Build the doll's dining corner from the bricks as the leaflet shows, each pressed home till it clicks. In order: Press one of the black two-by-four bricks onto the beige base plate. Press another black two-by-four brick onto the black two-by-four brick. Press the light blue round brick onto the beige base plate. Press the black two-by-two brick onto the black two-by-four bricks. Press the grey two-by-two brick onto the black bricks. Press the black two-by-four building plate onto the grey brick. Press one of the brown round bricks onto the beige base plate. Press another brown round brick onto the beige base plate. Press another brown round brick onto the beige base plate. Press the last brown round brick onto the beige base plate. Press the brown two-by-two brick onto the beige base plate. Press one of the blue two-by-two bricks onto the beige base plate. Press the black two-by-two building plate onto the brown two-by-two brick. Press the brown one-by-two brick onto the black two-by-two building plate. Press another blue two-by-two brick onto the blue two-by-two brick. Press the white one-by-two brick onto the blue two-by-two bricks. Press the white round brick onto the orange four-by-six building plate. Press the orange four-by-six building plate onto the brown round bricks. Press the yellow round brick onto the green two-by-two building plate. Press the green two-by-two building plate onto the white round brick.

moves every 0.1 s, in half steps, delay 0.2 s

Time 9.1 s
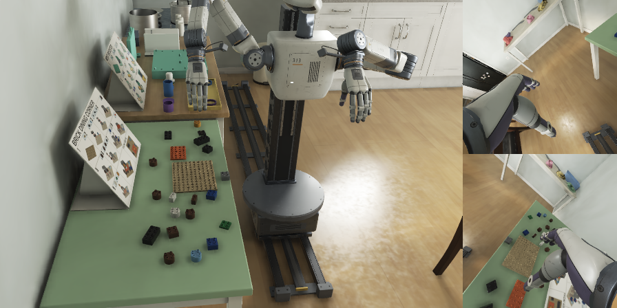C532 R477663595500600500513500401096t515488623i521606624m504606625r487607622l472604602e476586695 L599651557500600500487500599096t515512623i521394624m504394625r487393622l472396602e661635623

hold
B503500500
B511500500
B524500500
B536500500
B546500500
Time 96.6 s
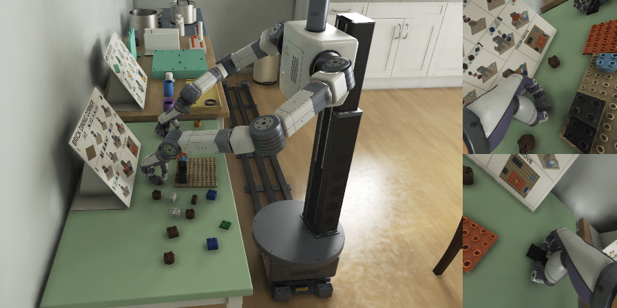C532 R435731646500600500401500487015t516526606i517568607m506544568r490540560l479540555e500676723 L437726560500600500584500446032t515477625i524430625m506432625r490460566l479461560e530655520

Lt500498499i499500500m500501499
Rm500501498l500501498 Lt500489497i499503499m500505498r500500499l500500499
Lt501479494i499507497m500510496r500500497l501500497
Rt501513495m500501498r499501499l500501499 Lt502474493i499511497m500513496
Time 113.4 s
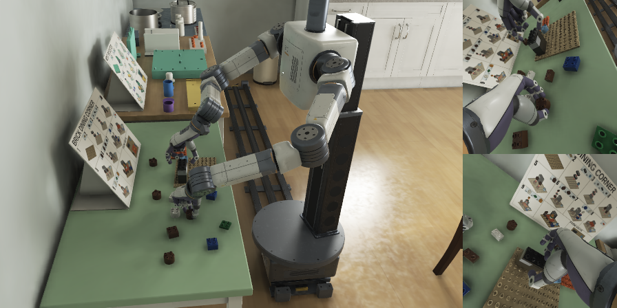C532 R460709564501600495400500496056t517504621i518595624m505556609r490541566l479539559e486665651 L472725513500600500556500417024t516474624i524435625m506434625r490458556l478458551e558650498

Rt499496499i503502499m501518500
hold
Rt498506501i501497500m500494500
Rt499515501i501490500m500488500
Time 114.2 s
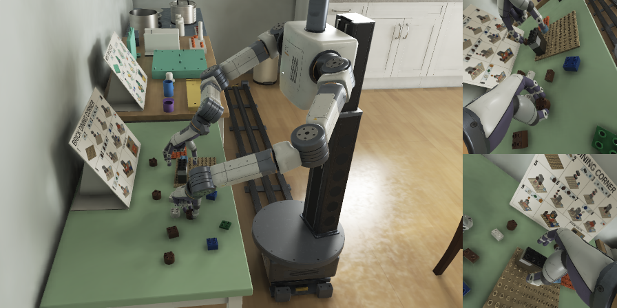C532 R460709564501600495400500496075t515503625i524592626m506594625r490541566l479539559e486665651 L472725513500600500556500417025t516474624i524435625m506434625r490458556l478458551e558650498

Rt500505500i500498500m500499500r500500499
Rt500501500i500497500m500499500r500499500
Rt500505500i500499500m500497500r500500499
Rt500498500i500499500m500499500r500500501
Rr500501500
Rm500501500r500500501
R503498501
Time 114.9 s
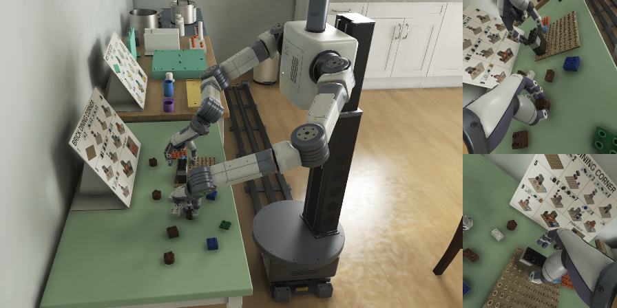C532 R460709564501600495400500496066t515507624i524589626m506587625r490540566l479539559e486665651 L472725513500600500556500417025t515474625i523435625m506434625r490457556l478458551e558650498

R514486501503500501500
R529474501505498501500e491474494
R547478500507498500500r500500499e487460489
R555496502507498500500e486458488
R543514502e495480491
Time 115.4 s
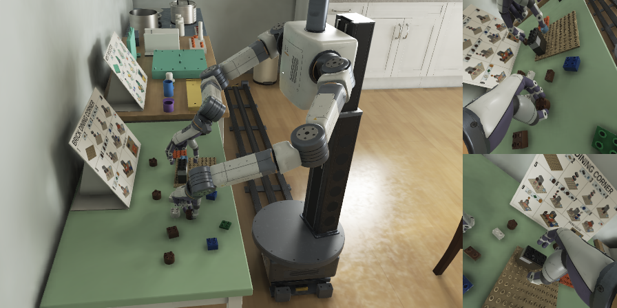C532 R462707564500600496400500495068t515506624i524589626m506588625r490540567l479539559e485664651 L472725513500600500556500417025t515474625i523435625m506434625r490457556l478458551e558650498

R522522501e501498497
R507532500
R508540502
R508546502
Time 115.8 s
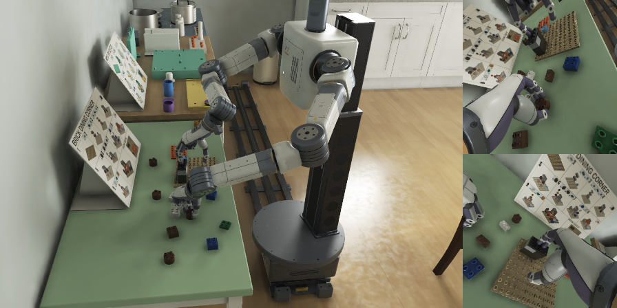C532 R470707565500600499400500494068t515505624i524589626m506588625r490540566l479539559e484659649 L472725513500600500556500417025t515474625i523435625m506434625r490457556l478458551e558650498

R507550503i500497500
Ri500495501
R501542502i501493501
R497528502i501492502m500497501
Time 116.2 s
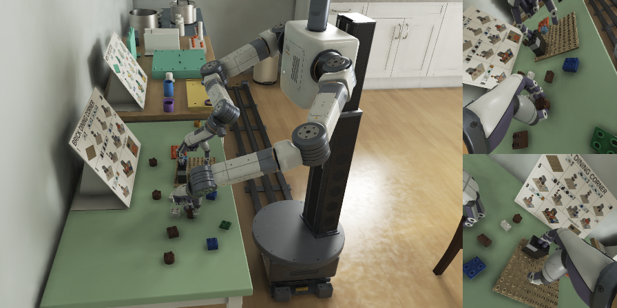C532 R471709564495600498400495495071t515505624i523593624m506590625r490540566l479539559e485660649 L472724514500600500556500417025t515474625i523435625m506434625r490457556l478458551e558650499

R492512502i501491502m500496501
R489496502505498485500i501491502 Lt502483495
R491484501i501491501m500497500
R496484500m500499500
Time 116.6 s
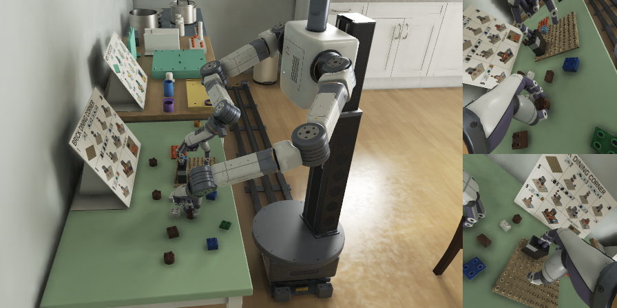C532 R471709564495600498400495495070t515505624i523591625m506589625r490540566l479539559e485660649 L472725513500600500556500417025t515474625i523435625m506434625r490457556l478458551e558650499

Ri500501500m500501500 Lt502482495i499509497m500509497
Ri499504500
Ri499505499
hold
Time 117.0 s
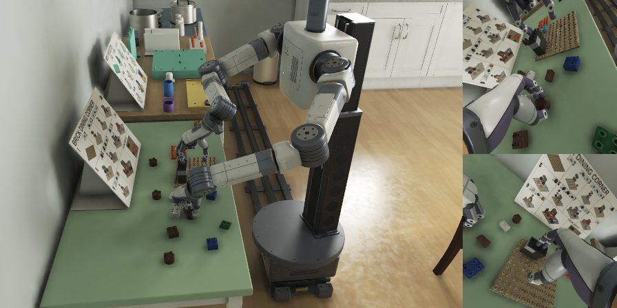C532 R470707565500600500400500494065t515505624i524583626m506587626r490540566l479539559e484659649 L472725513500600500556500417025t515474624i523435625m506434625r490457556l478458551e558650498

R495492503t500505500i500498500m500495500 L500490500
R485480509500498500500i500495500e488484512 L500468504
R469476519500490500500t500505500m500495500e480478529 L502450522500502500500
R456488527500476500500t500504500i500496500m500497500e474480549 L507442554502506499500
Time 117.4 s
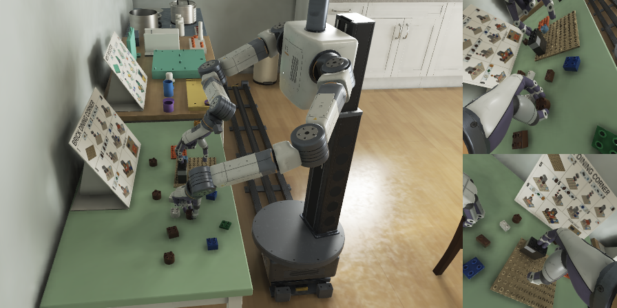C532 R470707565500600500400500494067t515505624i523588625m506588626r490540566l479539559e484659650 L472725513500600500556500417025t515474624i523435625m506434625r490457556l478458551e558650498

R445502533500464500500t500504500i500499500m500497499 L513456586502508499500e510472489
R444512534500458500500t500511499i500495500m500494499r500500498l500501498 L513476607502510499500e500482496
R443516533500458500500t500503500i500498500m500498500r499500500l500501500 L516496614500510500500e497488499
R444516532500458500500t500498500i500499500m500501500r500500501l500500501 L516506614502510499500
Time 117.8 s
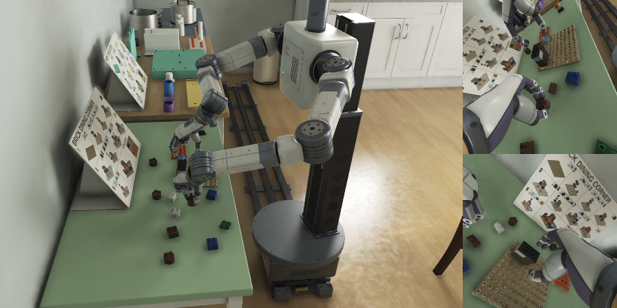C532 R463704569500600500402500481055t515512624i523582626m506581626r490540566l479539559e479655658 L473715522500600500553500415025t515474624i523435625m506434625r490457556l478458551e561645496

R444516532498458501500 L517506616502508499500
R445516533498458501500t500497500 L516506614502508499500
R445518533497458499500 L516508614501510502500
R443518533500458500500 L517514612503510501500e462504518
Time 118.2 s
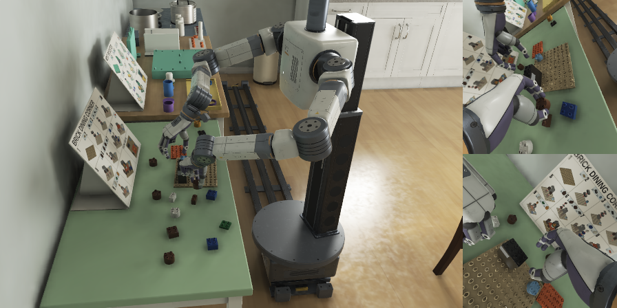C532 R452707575500600501411500454051t515514624i523580625m506580625r490540566l478539560e476654671 L476715544501600501548500412025t515474624i523435625m506434625r490457556l478458551e558644497

R444518532500458500500 L513522595502508499500e465506519
R446518531500458500500 L509528565
R447522532500458500500 L505526535
R448524530500458500500 L504518514
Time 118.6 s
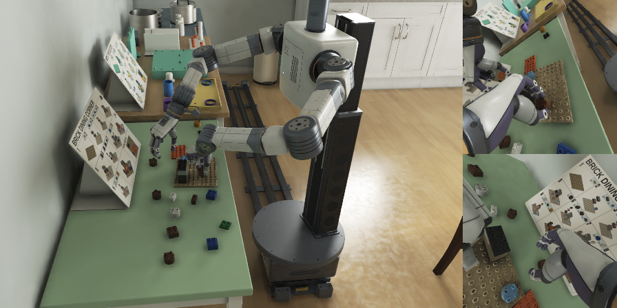C532 R441710581500600500428500431052t515513624i523580625m506581625r490540566l478539560e475653680 L479717565501600501542501409025t515474624i523435625m506434625r490457556l478458551e552645500

R453530526498466501500
R464536522
R481534514500494500500
R491520505
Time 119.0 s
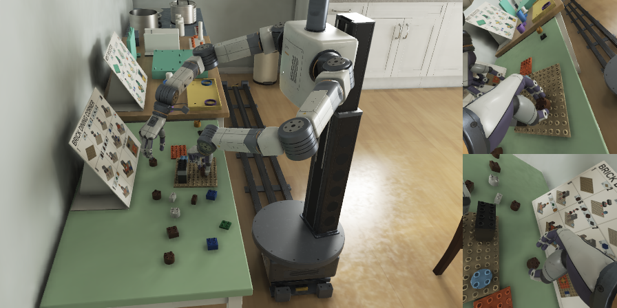C532 R432714587500600500446501416052t515513624i523580625m506581625r490540566l478539560e475653683 L480721570501600501542501409025t515474624i523435625m506434625r490457556l478458551e550647502

hold
R500500500
hold
hold
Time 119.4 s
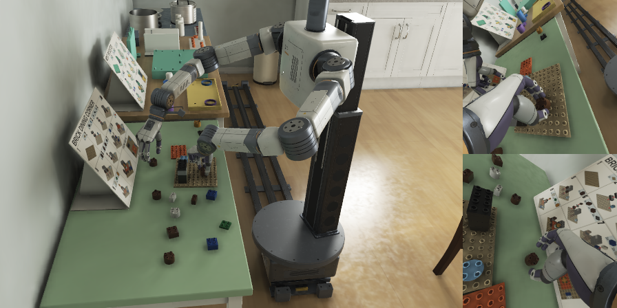C532 R428719589501600500450500413052t515513624i523580625m506581625r490540566l478539560e476655682 L480721570501600501542501409025t515474624i523435625m506434625r490457556l478458551e550647502

hold
R500514500t500505500i500495500m500495500 L501502502499500503500
R500528500500498500500 L504504502498502504500
R500534500t500505500i500495500 L504506502
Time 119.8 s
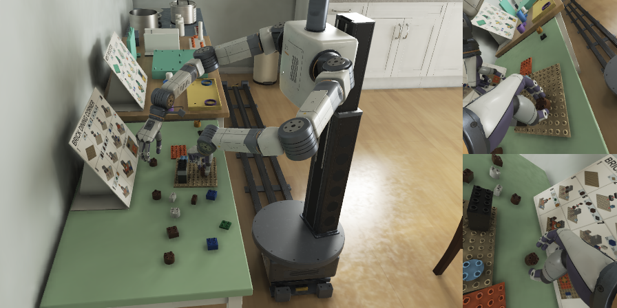C532 R428719589500600500450500413052t515513624i523580625m506581625r490540566l478539560e476655683 L480721570501600502542501409025t515474624i523435625m506434625r490457556l478458551e550647502

R500526500t500504500i500495500m500495500 L501506502
R502516499t500504500i500495500 L500508500
Rt500504500i500495500m500495500 L500508500
Rt500504500i500495500m500495500 L500512500
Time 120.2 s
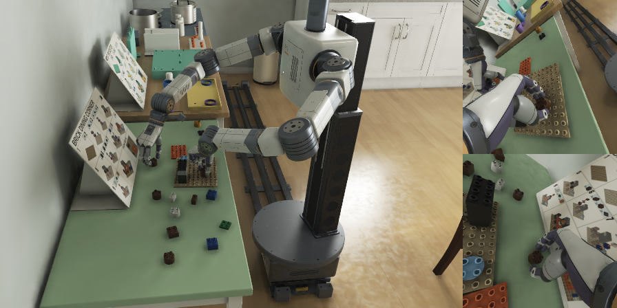C532 R428725589501600500451500413040t515519624i523573626m506574625r490540566l478539560e477658681 L480722570499600500541501409025t515474624i523435625m506434625r490457556l478458551e550647502

Rt500504500i500495500 L500516500t501481494
Rt500504500i500495500m500495500 L500522500t501478493i498510497m500510496
R497502499t500504500i500494500m500496500 L500526500t502475492i498511497m500511496
Rt499500500i500497500m500495500 L500522500t502476492
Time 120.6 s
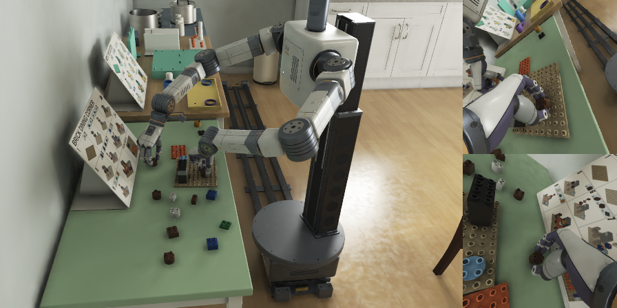C532 R429725589500600500451500413029t515523624i523567626m506568625r490540566l478539560e477658681 L480723570499600501541501409024t515474624i523436625m506434625r490457556l478458551e550648502

Rt500505499i500497499m500499499
Rt501515496i499494498m500495498r500500497l501500498 L501514497i499510497
Rt502525493i499490497m500492497l501500497 L501506497499500498500
Rt503525492i498489496m500490496r500500497 L501502497
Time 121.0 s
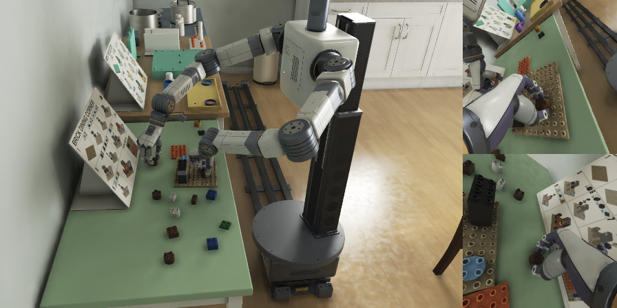C532 R429725589500600500451500413027t515524625i524564626m506566625r490540566l478539560e477658681 L480724570499600501541501409024t515474624i523436625m506435624r490457556l478458551e550649502

Rt503525493i498487496m500489496r500500497l501500497 L500500500
Rr500500497 L500500500
Rr500500497l501500498
Rr500500497l500500498
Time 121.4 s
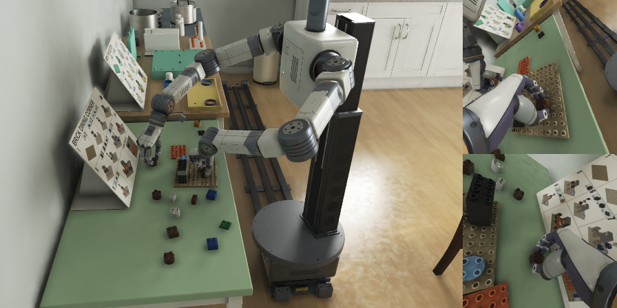C532 R428725589500600500451500413024t515526624i524564625m506566625r490540562l479539556e477658681 L480724570499600500541500409024t515474624i523436625m506435625r490457556l478458551e550649502

hold
Rr500501497l500500498
Lt501487497i499505498m500506498
L500498500t500501500i500501500m500501500
Rr499501498l500501499 Lt500502500i500498500m500498500
Lt500504500i500496500m500496500
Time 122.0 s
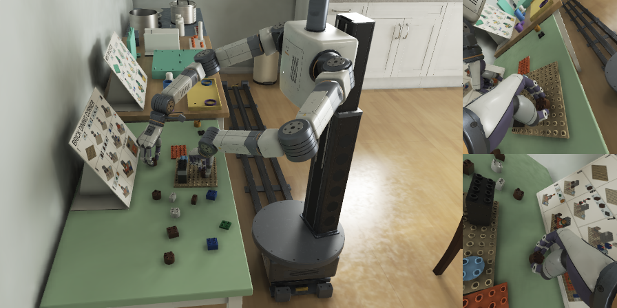C532 R428725589500600500451500413024t515526624i524564625m507566625r490541558l479539553e477658681 L480724570499600500541501409025t516475624i523436625m507434625r490457556l478458551e550648502

L499500498t500509500i500488500m500489500r500501502l500501501
Rr500502499l500501499 Lt500513500i500485500m500486500r500502504l501503503
Lt500509500i500489500m500490500r500501503l501502505
Lt500503500r500501506
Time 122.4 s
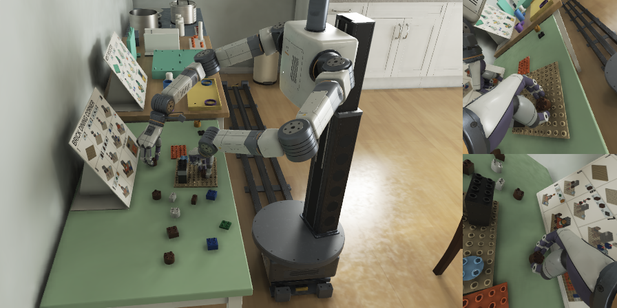C532 R428725589500600500451500413024t515526624i524564625m507566625r490541556l479540552e477658681 L480724570499600500541500409040t515482624i524428625m507427625r490458557l478459551e550648502

Ll500500502
Lr500501505l500499503
Lr500500502
Lr500500502
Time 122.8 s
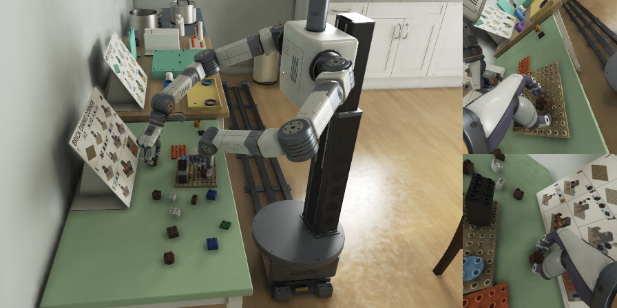C532 R428725589500600500451500413024t515526624i524564625m507566625r490543556l478541551e477658681 L480724570499600500541500409053t515487624i523420625m507420625r490459563l478461556e550648502

Ll500500501
L500498500
L501488497l500501501
L501468490500498500500
L500456469500488500500e521468480
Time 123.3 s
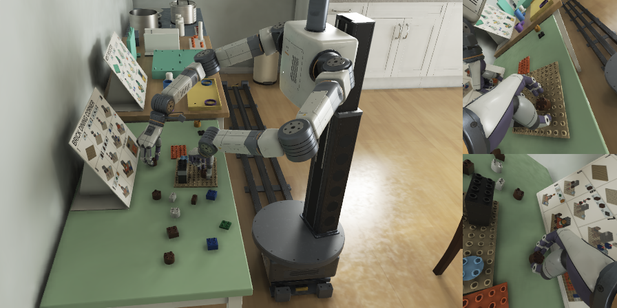C532 R428725589500600500451500413024t515526624i524564625m507566625r490543556l478541551e477658681 L480724570499600500541500409053t515487624i523420625m507420625r490460566l478460558e550648502

Re498496501 L500458442500474500500l501500501
L498470417500464500500
L500484404500460500500
L500494400500458500500
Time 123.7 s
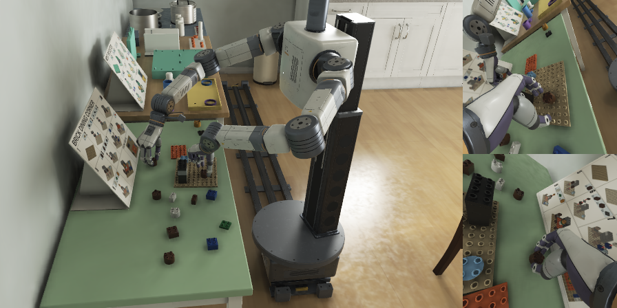C532 R428725589500600500451500413024t515526624i524564625m507566625r490543556l478541551e477658681 L480717564499600500548500412053t515487624i523420625m507420625r490460566l478461559e554644499

L500500400500458500500
R500490500 L501500401500458500500
R503472501 L500500400500458500500e543482486
R518450499500508500500 L498500401500458500500e538484489
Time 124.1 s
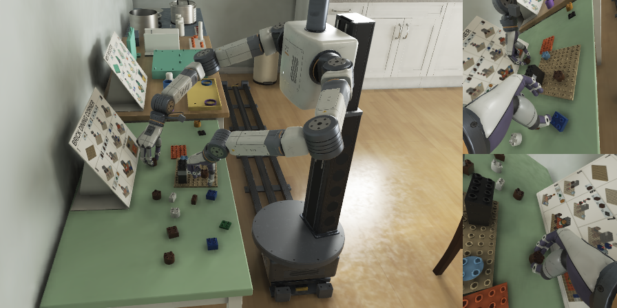C532 R428725589500600500451500413024t515526624i524564625m507566625r490543556l478541551e477658681 L480715543499600500572501431053t515487624i523420625m507420625r490459566l479461560e565641494

R547440497500522500500 L493498401500458500500
R577448495500532500500 L490500403500458500500
R598470492500538500500 L486500401500460500500
R607488491499540498500 L480500402499458498500
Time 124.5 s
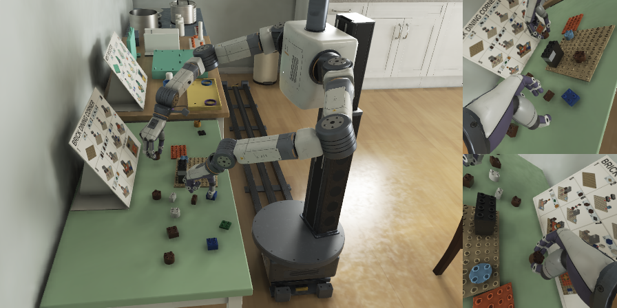C532 R434716589500600500444500417024t515526624i524565626m507566625r490543556l478541551e476654685 L479714525499600500589501454053t515487624i523420625m507420625r490459566l479461560e573638491

R609498490499540498500 L474500403499458498500
R610500492499538498500e508528483 L469498407500458500500
R611502491499538498500e507528470 L466498406498460501500e480496505
R610508492501538497500e511532460 L466498406498460501500e474496504
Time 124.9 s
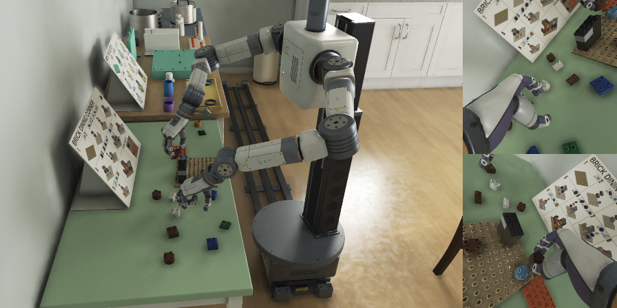C532 R454713587500600499425500434024t515526624i524565626m507566625r490543556l478541551e477657688 L475714506500600500598500480053t515487624i523420625m507420625r490459566l479461560e575638491

R604518490501538497500e518542452 L466500406498458501500e469498507
R585530493502530499500e520542455 L467502408500458500500
R552540497500518500500e518536472 L465500409500458500500
R522536498 L464500407499458498500
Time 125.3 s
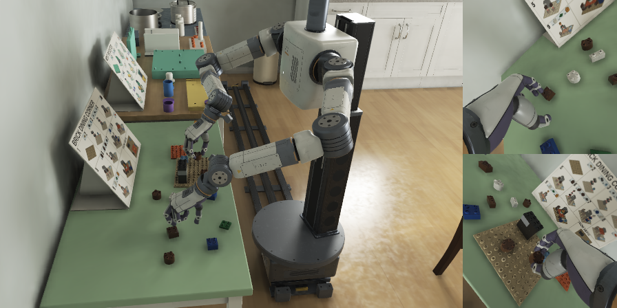C532 R475715586501600499411500455024t515526624i524565626m507566625r490543556l478541551e479663681 L469714488500600500600500507053t515487624i523420625m507420625r490459566l479461560e571638492

R504522500t504524492m499488495l500501500 L464506407497458499500
L470516420497466499500
R500502500 L479528443498480501500
L487528468
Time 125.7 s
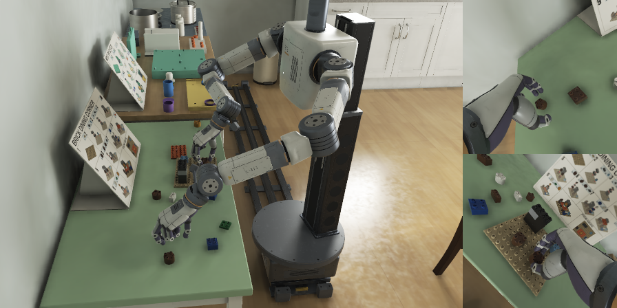C532 R479721585501600498409500459024t516526624i524565626m506566625r490543556l478542551e481668678 L462715470500600500594500534053t515487624i523420625m507420625r490459566l479461560e562639495

L494518487
hold
hold
hold
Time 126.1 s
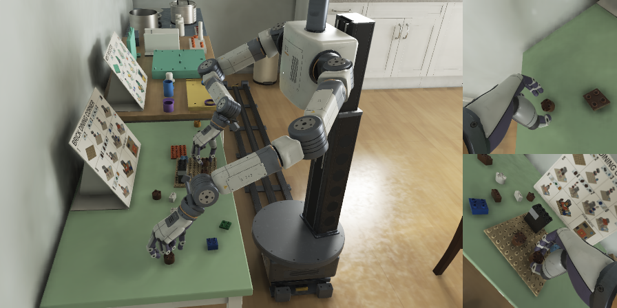C532 R479721585501600499409500459024t517526624i524565626m506565625r490543556l478542551e482668678 L460719464500600500592500539053t515487624i523420625m507420625r490459566l479461560e556643498

Rt501524492m500489496
hold
hold
hold
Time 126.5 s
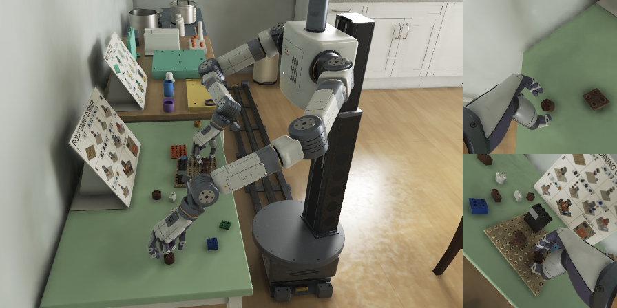C532 R479721585501600499409500459024t517526624i524565626m506566625r490543556l478542551e481668678 L460719464500600500592500539053t515487624i523420625m507420625r490459566l479461560e556643498

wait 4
R499502498500496500500 L500516500t500495500i500505500m500504500
R497504499501492502500 L500530500
R497506499 L500536500t500495500m500504500
R500506500 L499530498t500496500i500504500m500504500
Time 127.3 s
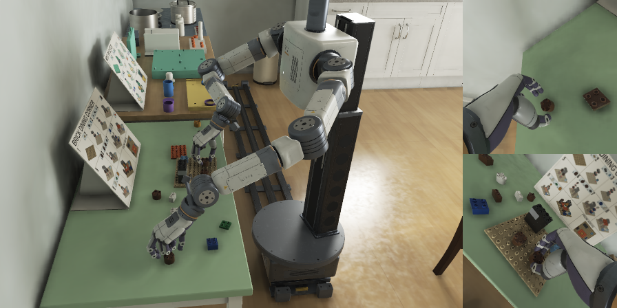C532 R479721585501600499409500458024t516527624i524565626m506566625r490543556l478542551e481668678 L460721464500600500592500539049t515485624i523422625m507421625r490459566l479461560e556643498

R500508500 L500518500t500496500i500504500m500504500
R500508500 Lt499496500m500504500
R500512500 Lt499496500i500504500m500504500
R500516500t500524492 Lt500496500i500504500m500504500
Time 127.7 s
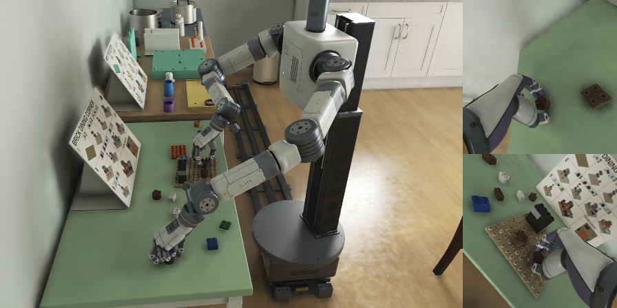C532 R479722585500600499410500456024t516526624i524565626m506566625r490543556l478542551e482668678 L460726464500600500592500539038t516480624i523427625m507427625r490459566l479461560e554647499

R500522500 Lt500496500m500504500
R501526502 Lt500496500i500504500m500504500
R501522502 Lt500496500i500504500m500504500
Lt500501500m500499500
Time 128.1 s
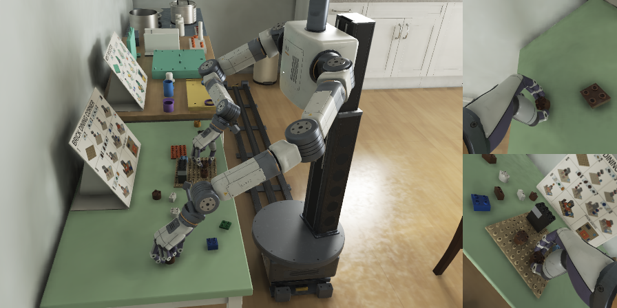C532 R479724585500600499410499456024t515526624i524564625m506565625r490543556l478542551e482669678 L460725464500600500592500539030t515476624i523431625m506431625r490459566l479461560e554647499

R501514502 Lt500496499i500501500m500501500
R501508502 Lt501486496i499504499m500505498r500500498l500500498
R501502502 Lt502481495i499506498m499508497r500500497
R501500502 Lt501485497m499507498l501500497
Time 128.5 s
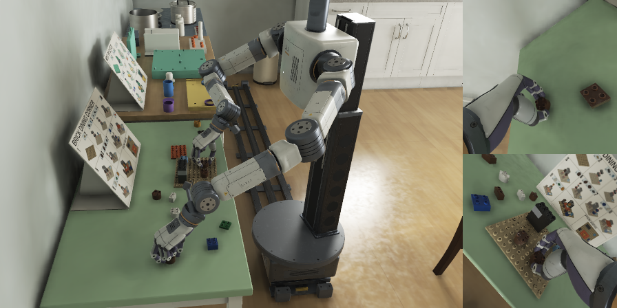C532 R479724585500600498410499456024t515526624i524564625m506565624r490543556l478542551e482669678 L460725464500600500592500539028t515475624i524433625m507432625r490459566l479461560e554647499

Lt501484496i499507498m499508498r500500497
Lr500500497l501500498
Ll500500498
Lr500500497l500500498
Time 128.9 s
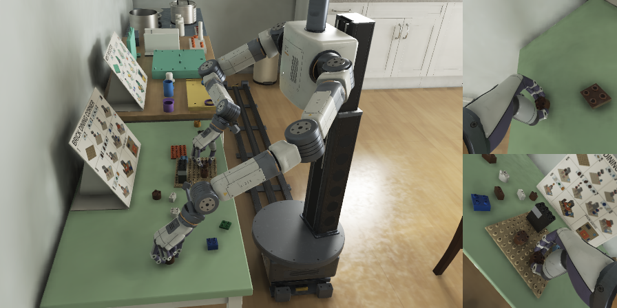C532 R479723585500600499410500456024t515526624i524564625m506566625r490543556l478542551e482669678 L460725464500600500592500539025t515473624i523434625m506433625r490460562l479461557e554647499

hold
R500500500t501512497i499494498m500494498 Lr500500497l500500498
Rt501500500i500499500m500499500
Rt500498500i500502500m500502500 Lr499499498l500499498
Rt500496500i500504500m500504500
R500500500t500491500i500513500m500511500r500499502l500499501
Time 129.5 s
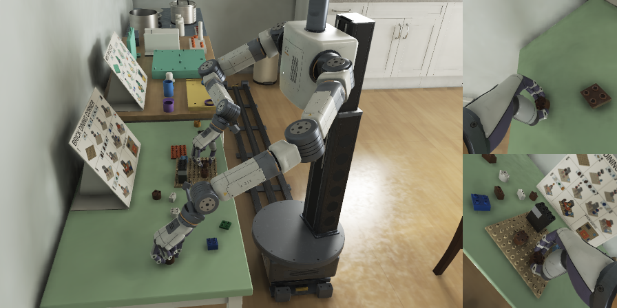C532 R479723585500600499410500456026t516524624i524565626m506566625r490543556l478542551e482669678 L460725464500600500592500539025t515473624i523434625m506433625r491460558l479460553e554647499

Rt500486500i500517500m500515500r500497503l501498505 Lr500499499l500499499
Rt500491500i500512500m500511500r500499505l500499503
Ri500505500m500505500r500499503l501499506
Rr500500502l501499504 Lr500498499l500499499
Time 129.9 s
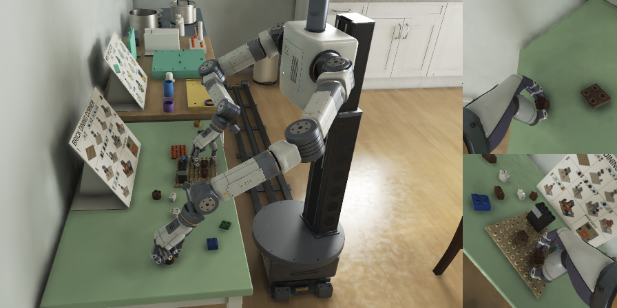C532 R479723585500600499410500456050t515514624i524579626m506579625r490541558l478540554e482669678 L460725464500600500592500539025t515473624i523434625m506433625r490459557l478459552e554647499

Rt500501500i500499500r500501504
Rr500500504l500500502
hold
Rl500500501
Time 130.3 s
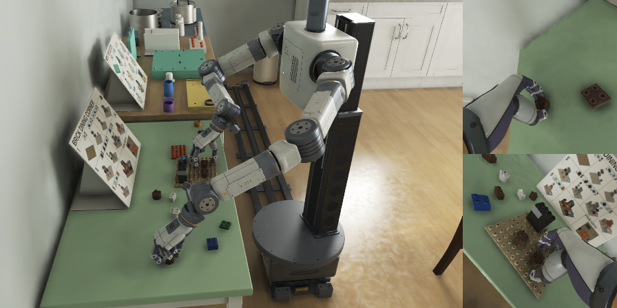C532 R479723585500600499410500456054t515512624i524581626m506581625r490541563l479539558e482669678 L460725464500600500592500539025t515473624i523434625m506433625r490457556l478458551e554647499

Rr500499501
R497488502r500499501
R491470505e489478505
R475448513500494500500r500500501
R455434525500486500500
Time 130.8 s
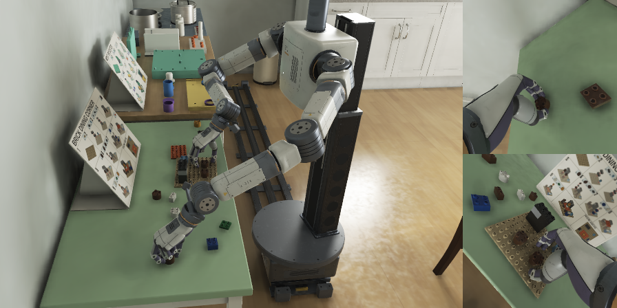C532 R479723585500600499410500456053t515513624i524581626m506581625r490540565l478539559e482669678 L460725464500600500592500539025t515473624i523434625m506433625r490457556l478458551e554647499

R437428536502480499500
R428428544502478499500
R424430544500476500500
R422430545500476500500e489438570
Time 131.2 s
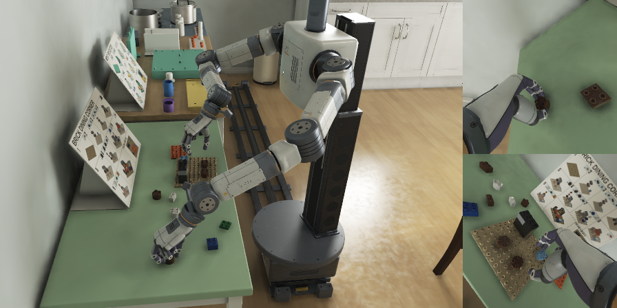C532 R470710590500600500415500448053t515513624i524581626m506581625r490540566l478539559e478661685 L460725464500600500592500539025t515473624i523434625m506433625r490457556l478458551e554647499

R422430545500476500500 Lt500485496m501508497
R422432545500478500500
R422432545500478500500
R422432545500476500500
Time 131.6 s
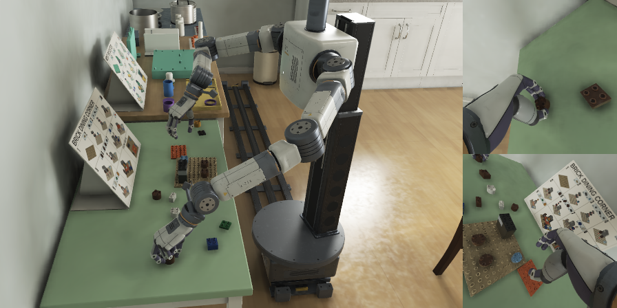C532 R455696599500600500424500435053t515513624i524581626m506581625r490540566l478539559e476649698 L460725464500600500592500539025t515473624i523434625m506433625r490457556l478458551e554647499

R426434543500478500500
R432442539500480500500 Lt501484495i499508498
R452460529500486500500 Lt501483495
R474480516 Lm499509497
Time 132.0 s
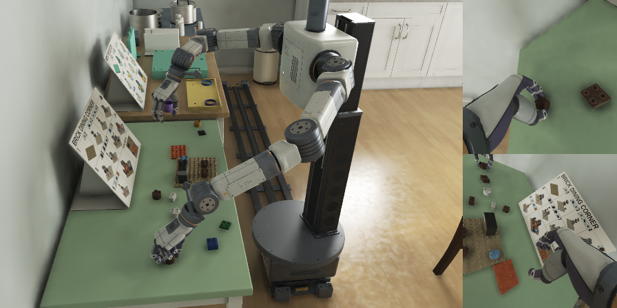C532 R441684608500600500434500425053t515513624i524581626m506581625r490540566l478539559e476641706 L460725464500600500592500539025t515473624i523434625m507433625r490457556l478458551e554647499

Lt501482495
hold
hold
hold
hold
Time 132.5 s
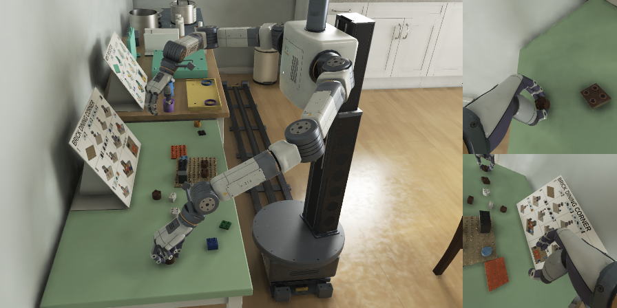C532 R436680611500600500438500422053t515513624i524581626m506581625r490540566l478539559e476639708 L460725464500600500592500539025t514473624i523434625m506433625r490457556l478458551e554647499

R502502499
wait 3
L504486502
L509470511
L523456530e542456472
